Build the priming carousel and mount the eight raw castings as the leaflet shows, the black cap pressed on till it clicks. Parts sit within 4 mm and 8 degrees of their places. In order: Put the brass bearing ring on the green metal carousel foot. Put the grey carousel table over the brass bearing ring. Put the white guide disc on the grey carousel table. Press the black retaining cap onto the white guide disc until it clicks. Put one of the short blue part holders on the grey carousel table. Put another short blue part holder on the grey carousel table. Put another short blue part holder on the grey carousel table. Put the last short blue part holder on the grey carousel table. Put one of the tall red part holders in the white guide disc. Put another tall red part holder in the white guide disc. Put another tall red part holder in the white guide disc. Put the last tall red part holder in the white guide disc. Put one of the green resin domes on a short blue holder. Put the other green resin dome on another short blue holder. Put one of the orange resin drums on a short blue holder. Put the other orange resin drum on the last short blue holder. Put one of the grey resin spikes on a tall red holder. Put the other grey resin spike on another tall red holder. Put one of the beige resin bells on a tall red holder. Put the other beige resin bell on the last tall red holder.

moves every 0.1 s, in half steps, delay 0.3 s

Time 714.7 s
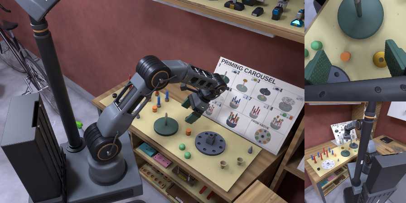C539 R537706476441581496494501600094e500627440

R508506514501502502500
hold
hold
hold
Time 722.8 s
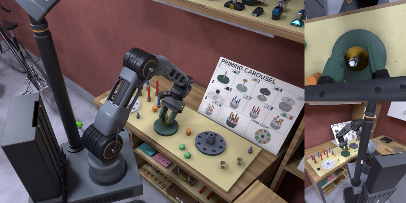C539 R512716475457578454428501569040e488623450

hold
hold
R500500500500502500513
hold
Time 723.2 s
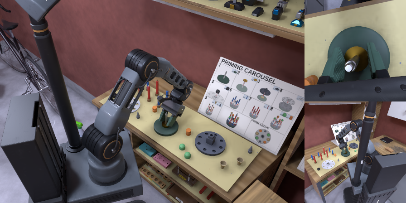C539 R512721475458578455428501569040e489625452

R500500500500500500500
hold
hold
R500500500
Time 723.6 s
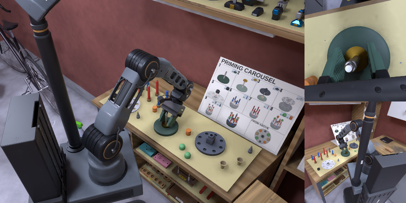C539 R512721475457578455428501570044e489625452

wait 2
R500488500500500500505
R500476500502500499500
R501470502508500491500
R501470502516500485500
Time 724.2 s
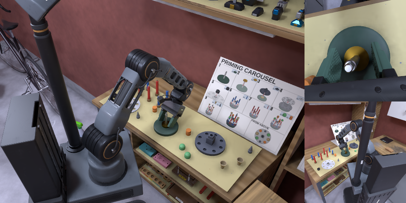C539 R512721475457578455428501569053e489625452

R502472503521500481500
R504472502523500477500
R504472502523500477500
R502470503523500477500
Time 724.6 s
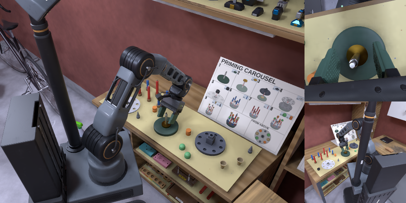C539 R512714475463585461428500569058e485620448

R502470503521500479500
R502470503521500479500
R502470503521500479500
R502470503523500477500
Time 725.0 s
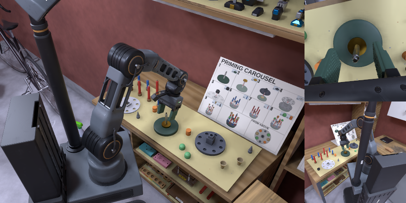C539 R513708476478595477428500569058e477612439

R501472502523500480500
R499476498519500483500
R499484498512500489500
hold
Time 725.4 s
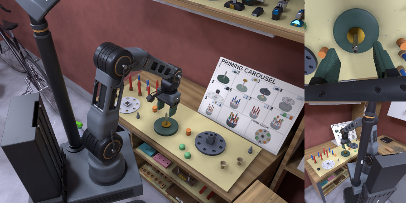C539 R513702477494600493428500569058e468607430

hold
hold
R514498492
R528496484500498500490
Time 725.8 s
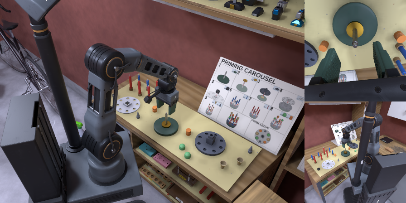C539 R513699476500600500428500569058e463605424

R548500474500496500500
R563508464500496500500
R577518456500494500500
R586524452500494500500
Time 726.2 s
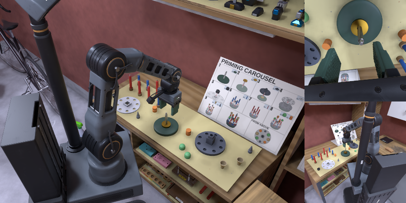C539 R517699474500600500427500569058e464605424

R591526448500494500500
R593526447500494500500
R593526447499494498500
R590526449499494498500
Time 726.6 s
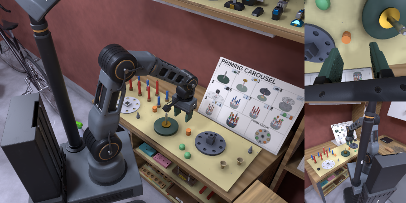C539 R534703465499600500425499566048e472607426

R577522456499494498500
R563518464500494500500
R546512475
R531508484
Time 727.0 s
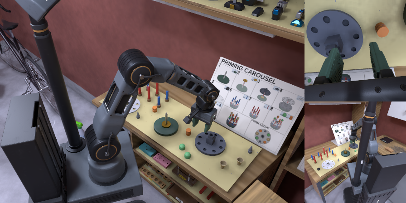C539 R553708454499600500422499562048e485612427

R516504491
hold
hold
hold
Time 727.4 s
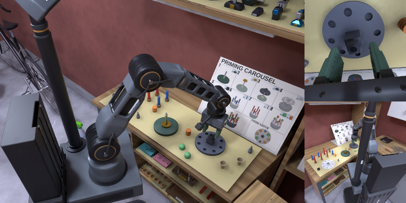C539 R562711449499600500420499560048e493617426

R498512501
R500524500
R500536500
R500542500499498498500
R500542500
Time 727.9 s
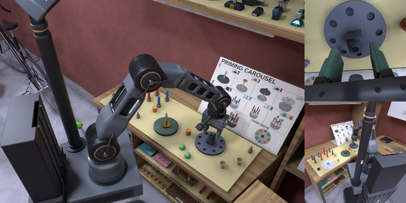C539 R562711449500600500420500560048e494617426

R500536500
R500526500
R500516500
R500508500
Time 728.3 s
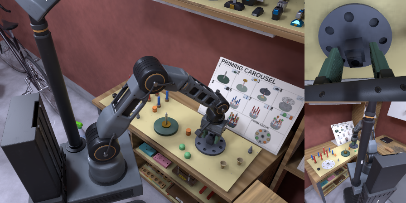C539 R562720449500600500420500560048e497620428

hold
hold
hold
R500498500502500499468
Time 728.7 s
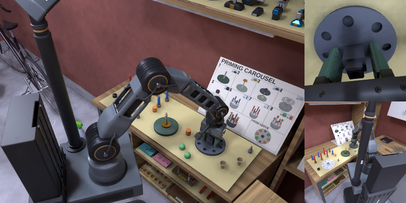C539 R562724449500600500420500560048e499621428

hold
hold
hold
hold
R500500500
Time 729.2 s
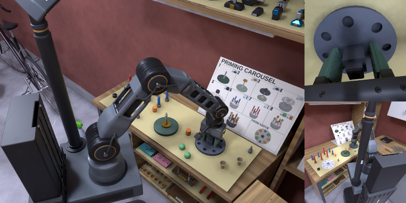C539 R562724449501600500420500560048e499621428

hold
hold
hold
hold
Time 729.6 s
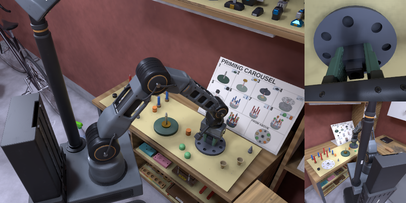C539 R562724449501600500420500560030e499621428

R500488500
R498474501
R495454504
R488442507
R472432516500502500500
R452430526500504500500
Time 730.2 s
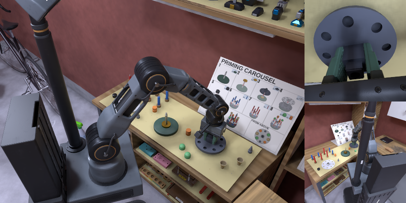C539 R562720449501600500420500560030e497620428

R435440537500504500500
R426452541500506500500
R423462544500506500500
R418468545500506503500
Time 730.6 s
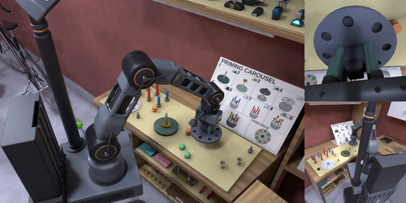C539 R554706453501600500421501561030e488614426

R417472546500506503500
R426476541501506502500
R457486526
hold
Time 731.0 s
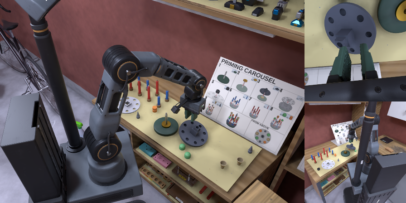C539 R538698463501600500424501565016e475608425

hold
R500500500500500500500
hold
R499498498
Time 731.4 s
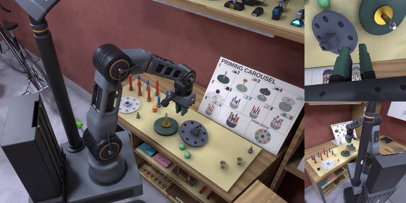C539 R530696467501600501425500566016e468606424

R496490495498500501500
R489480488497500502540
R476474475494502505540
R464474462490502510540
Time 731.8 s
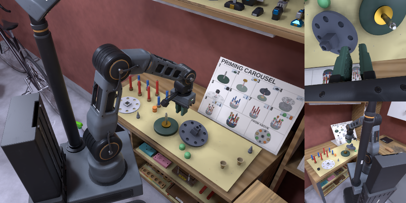C539 R530695467501600500425500566016e468606424

R451476449485502514540
R442478441482504516540
R442482441484504515540
R450488448487502515540
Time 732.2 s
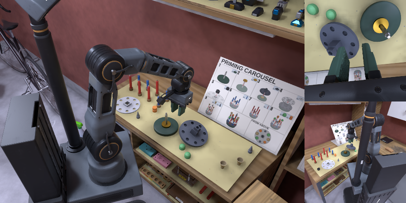C539 R524690461496600495426500567030e463605421

R462492461490502513540
R474494472492502509532
R485496484
R491500492497500502500
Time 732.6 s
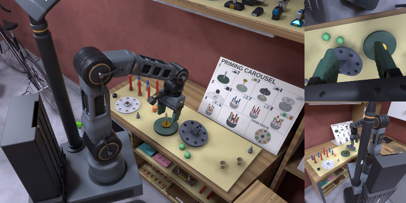C539 R513687449486598485427500569066e456603415

R498500497
hold
hold
hold
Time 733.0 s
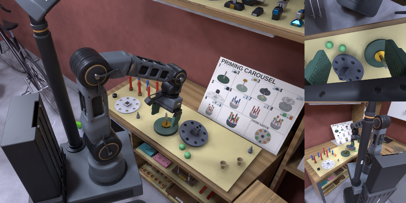C539 R510686446483597482428500569094e453603413

R516504505506500501460
R536510508511500502460
R557518509517500502460
R573522513522500503500
R589526518528500504465
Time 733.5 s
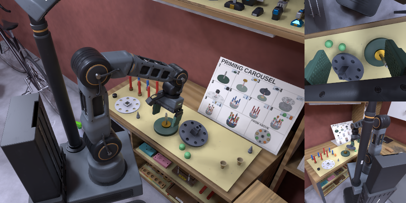C539 R512687447482597484428498569094e454603414

R601528521531500504500
R607532522532500503500
R601536521531500501500
R577544519524500502500
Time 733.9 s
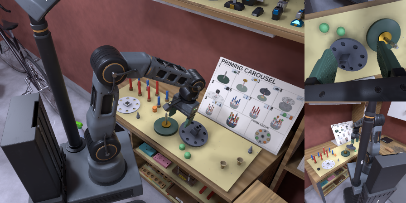C539 R528691450479598501428484567065e466605419

R549550518516500501500
R521546514
R503534510
R496516505502500499500
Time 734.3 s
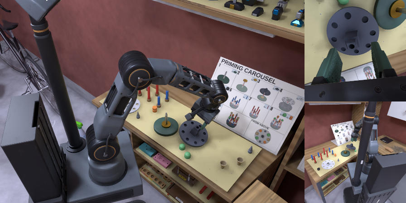C539 R547700454476595519428469563052e485612423

hold
R500500500
hold
R500502500
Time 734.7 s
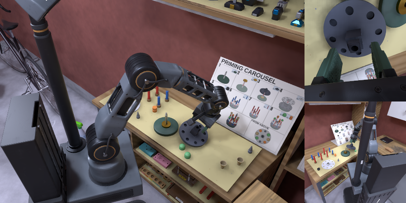C539 R548706456477595522428468562052e490615424

R497512502
R494522505
R490534507498500501500
R490542507
R490542507
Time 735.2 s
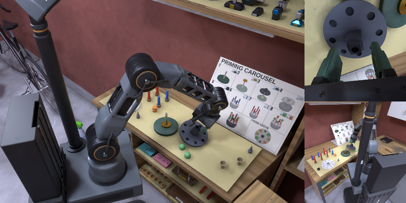C539 R548708456477595522428468562052e491615424

R490534507
R494524505
R495516504
R498508501
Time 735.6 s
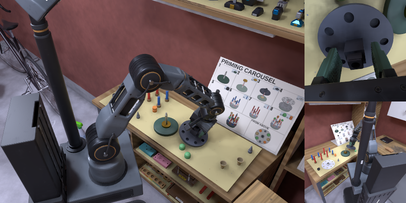C539 R546716458476595521428468562052e493617426

hold
R500500500
hold
R500500500500500500463
